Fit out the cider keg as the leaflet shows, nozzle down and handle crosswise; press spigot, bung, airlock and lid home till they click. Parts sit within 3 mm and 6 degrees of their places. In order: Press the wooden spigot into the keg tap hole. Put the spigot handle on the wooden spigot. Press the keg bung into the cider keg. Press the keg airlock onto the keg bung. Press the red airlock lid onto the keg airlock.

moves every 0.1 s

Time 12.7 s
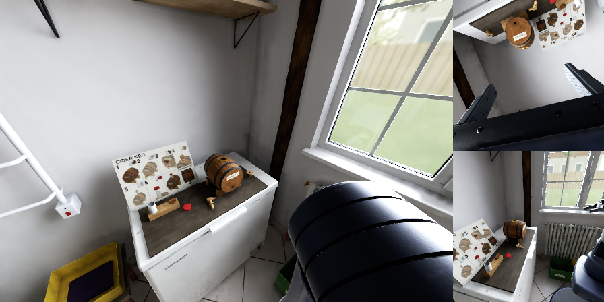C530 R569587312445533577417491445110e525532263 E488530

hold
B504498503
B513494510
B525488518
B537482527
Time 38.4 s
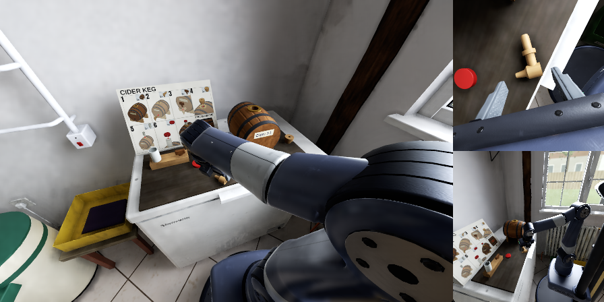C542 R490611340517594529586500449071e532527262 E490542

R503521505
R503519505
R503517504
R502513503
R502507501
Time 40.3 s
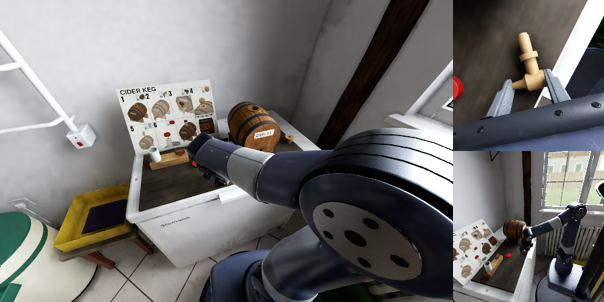C542 R492620342518594530587499451049e529527265 E490542

R515478497502492492500
R523481497503487486500
R529484496503484482500
R532487497502484480500
R533490498501484479500
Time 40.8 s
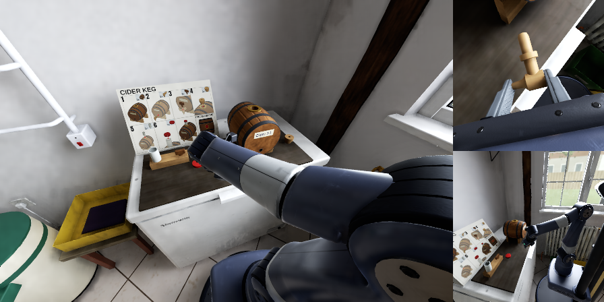C542 R505610340533586540593477472049e536528257 E490542

R534492499501484479500
R534494500500485479500
R534496501499486478500
R534498503499487477500
R534500505498488477500
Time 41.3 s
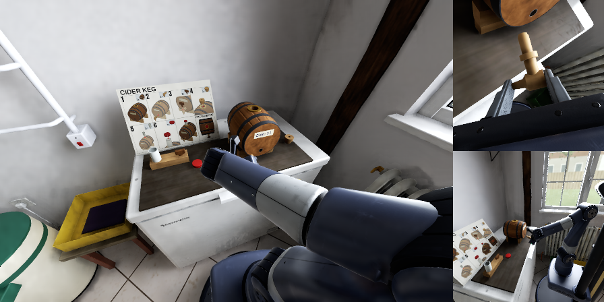C542 R523607341551568552581441498049e540528252 E490542

R532502507497489477500
R530504508497490478500
R526505509497491481500
R521506510497493484500
R515506511498497490500
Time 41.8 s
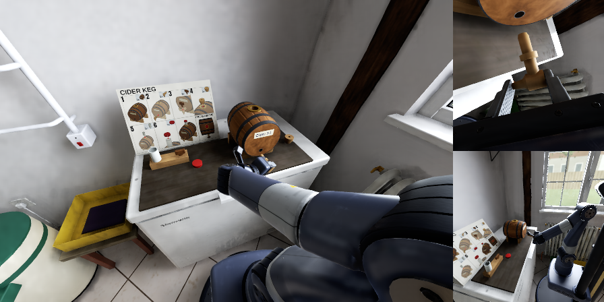C542 R538609345564550559552416515049e536528255 E490542

R510506511499499494500
R505503506
R502501502
hold
hold
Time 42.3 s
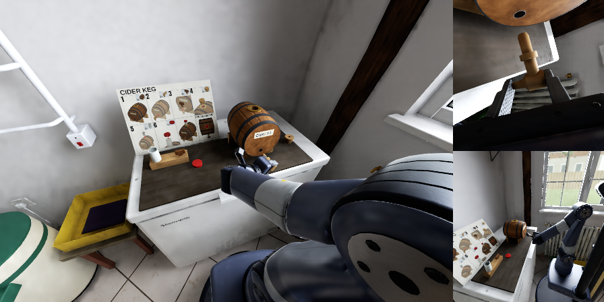C542 R541611348566547559547413516049e533527259 E490542

R499499505
R497498510
R497499511
R498499509
R498499507
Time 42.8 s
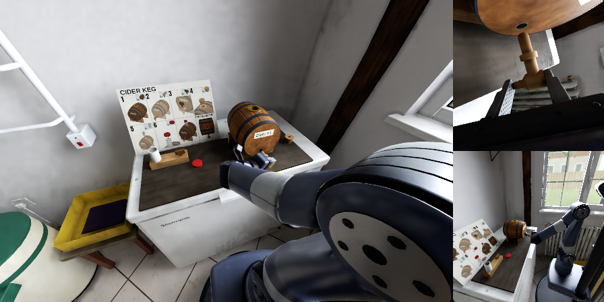C542 R539611352566547559547413516049e531527262 E490542

R498500507
R498500507
R498500507
R498500507
R497499509
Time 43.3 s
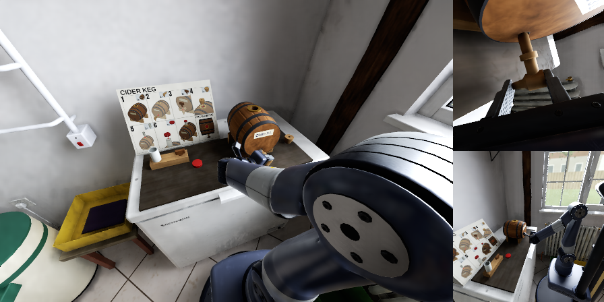C542 R538611355566547558547413516049e529527266 E490542

R497499508500498501500
hold
hold
R502500500501499500500
R504500496
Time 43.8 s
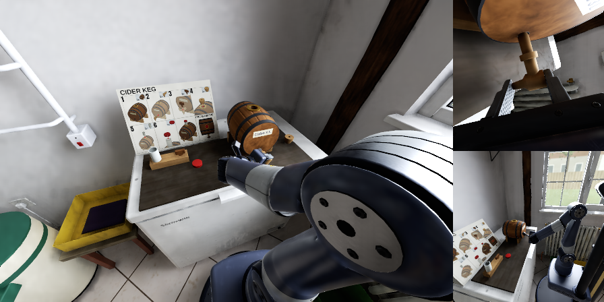C542 R538611356565547559547414516049e529527265 E490542

R505500492
R505500492
R503500495
hold
hold
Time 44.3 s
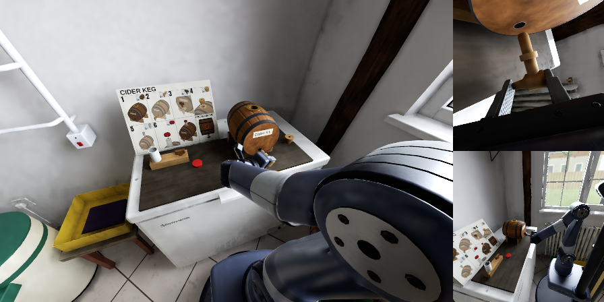C542 R540611353565547560547413516049e531527262 E490542

hold
R499499504500501500500
R497499508500502500500
R497500509
R497500508
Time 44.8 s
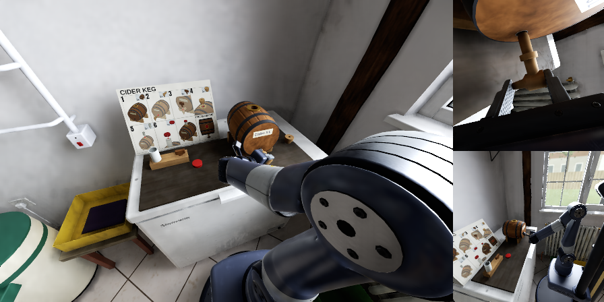C542 R539611356566547558548413515049e529527265 E490542

R498500507500500500500
R498500507
R498499507
R498499507
R498499507
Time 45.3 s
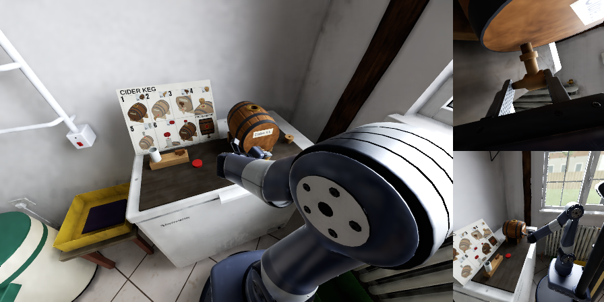C542 R537611360566547558548414516049e528527269 E490542

R499499506
hold
R500499501
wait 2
R501499500500500500523
hold
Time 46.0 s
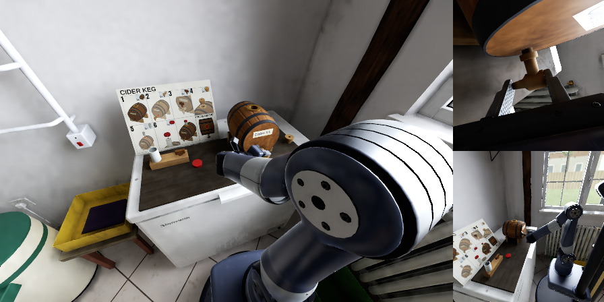C542 R537611361566547558547413516053e527527270 E490542

hold
hold
hold
hold
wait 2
R500501500499500506500
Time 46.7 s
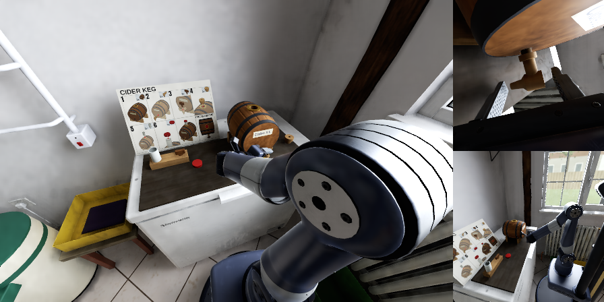C542 R537611361566548558548414516072e527527270 E490542

R501501500497499513500
R501500500495498519500
R500501500494497523500
R500501501494497525500
R500500501494497526500
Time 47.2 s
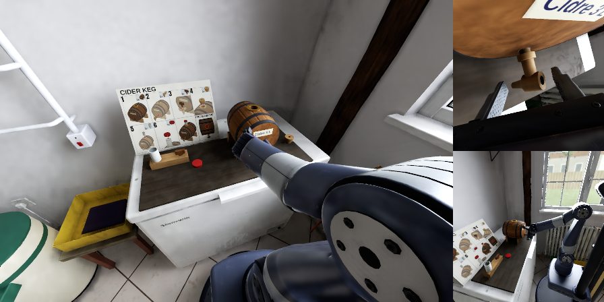C542 R537611362539575554577441526072e531527259 E490542

R499500501494498526500
R499500500494498526500
R498500500495498526500
R497500501495499526500
R497501501494499527500
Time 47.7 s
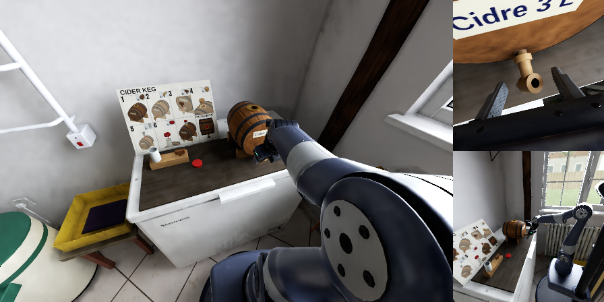C542 R536611362497589545594487531072e529527257 E490542

R497500501494499527500
R497499501495499526500
R497499500495500525500
R498499500495500525500
R498498501495500523482
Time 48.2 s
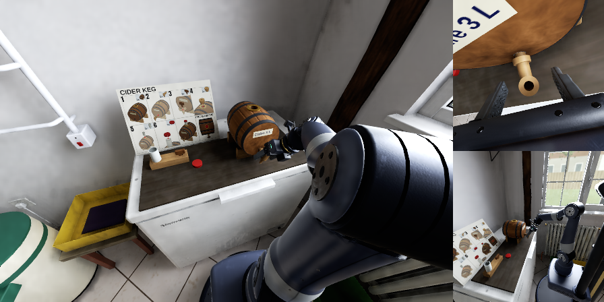C542 R535611362455581537588535530072e532527269 E490542

R498498501496500518500
R498499500497500512500
R499499499498500506500
R500500499
hold
hold
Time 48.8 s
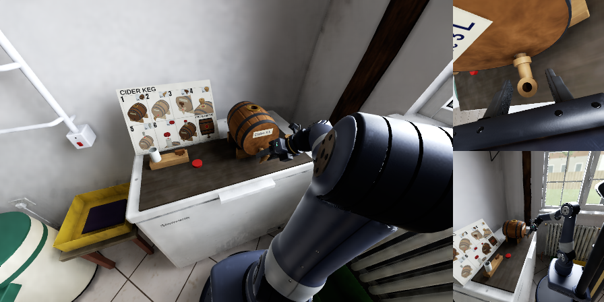C542 R535611362443575534582550528054e535528275 E490542

hold
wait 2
R500500500501501500460
R500500500502501499460
R501500500502501499460
R500500500501500500460
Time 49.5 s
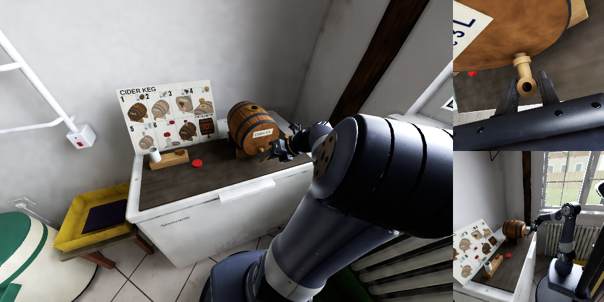C542 R535611362444575536583548529027e535528274 E490542

hold
hold
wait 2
R501500500501500495500
R502500499503500489500
R503500498505500483500
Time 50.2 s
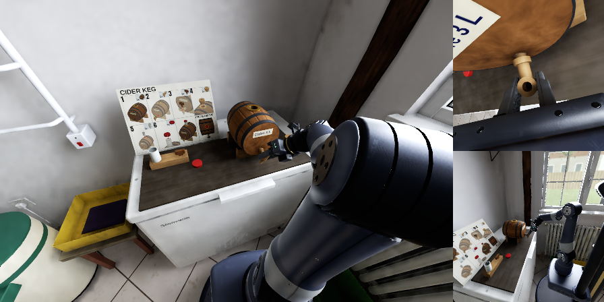C542 R535611362450578537586541529025e533527271 E490542

R503500498506499480500
R503500499506500480500
R502500500506500481500
R502500500505500485500
R500500502503500490500
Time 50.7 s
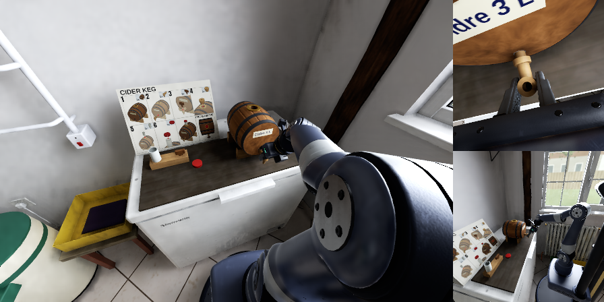C542 R536611362479586546595505532025e529527260 E490542

R496500511502499495500
R493500519
R495500515
R497500510
hold
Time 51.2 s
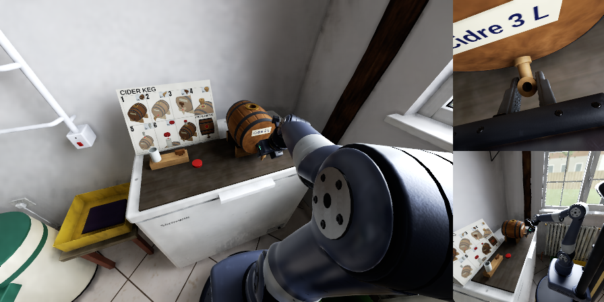C542 R535611367483587547594500533025e530527263 E490542

hold
R500500500
R500500498
R501500497
hold
